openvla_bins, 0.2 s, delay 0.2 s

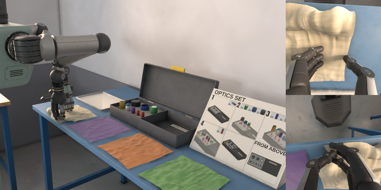R -461 121 1642, -3 95 30, -63 -25 74, 0, tips 0 -2 142, 23 -1 144, 0 14 148, -23 -1 143. L -475 77 1805, -3 96 29, -62 -25 74, 52, tips 0 36 145, 23 -34 147, 0 -34 146, -23 -34 146. Base. Camera 647, 2 -95 -30

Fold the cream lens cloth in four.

128 128 128 128 128 128 0 128 128 128 128 128 128 128 128 128 128 128 128 128 128 128 128 128 128 106 128 128 128 128 128 128 128 128 128 128 128 128 128 128 128
